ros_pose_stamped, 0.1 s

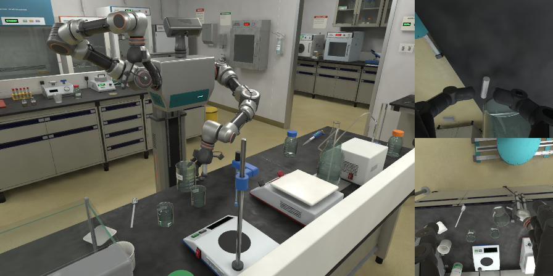R 308 -373 440, 0 0 -100, 0 100 0, 126, tips 0 -75 145, 23 74 147, 0 74 147, -23 74 147. L 475 -215 14, -9 -28 -96, 93 -37 2, 22, tips 0 21 129, 23 -103 129, 0 -19 131, -23 -103 129. Base. Camera 1372 -885 653, -72 58 -37, 63 78 0
right_pose: {position: {x: 0.3078, y: -0.3731, z: 0.4396}, orientation: {x: 0.000, y: 1.000, z: 0.000, w: 0.000}}
right_gripper: {position: 0.1261}
right_thumb: {thumb_x: 0.0000, thumb_y: -0.0753, thumb_z: 0.1451}
right_index: {index_x: 0.0230, index_y: 0.0736, index_z: 0.1467}
right_middle: {middle_x: 0.0000, middle_y: 0.0736, middle_z: 0.1467}
right_ring: {ring_x: -0.0230, ring_y: 0.0736, ring_z: 0.1467}
left_pose: {position: {x: 0.4754, y: -0.2147, z: 0.0138}, orientation: {x: 0.818, y: 0.555, z: -0.117, w: 0.093}}
left_gripper: {position: 0.0217}
left_thumb: {thumb_x: 0.0000, thumb_y: 0.0209, thumb_z: 0.1289}
left_index: {index_x: 0.0230, index_y: -0.1025, index_z: 0.1291}
left_middle: {middle_x: 0.0000, middle_y: -0.0185, middle_z: 0.1306}
left_ring: {ring_x: -0.0230, ring_y: -0.1026, ring_z: 0.1291}
base: {forward: 0.0000, left: 0.0000, turn_left: 0.000}

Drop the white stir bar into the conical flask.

right_pose: {position: {x: 0.3077, y: -0.3732, z: 0.4396}, orientation: {x: 0.000, y: 1.000, z: 0.000, w: 0.000}}
left_pose: {position: {x: 0.4755, y: -0.2147, z: 0.0077}, orientation: {x: 0.818, y: 0.555, z: -0.117, w: 0.093}}
left_thumb: {thumb_x: 0.0000, thumb_y: 0.0205, thumb_z: 0.1294}
left_index: {index_x: 0.0230, index_y: -0.1030, index_z: 0.1286}
left_middle: {middle_x: 0.0000, middle_y: -0.0188, middle_z: 0.1307}
left_ring: {ring_x: -0.0230, ring_y: -0.1030, ring_z: 0.1286}
base: {forward: 0.0000, left: 0.0001, turn_left: 0.000}
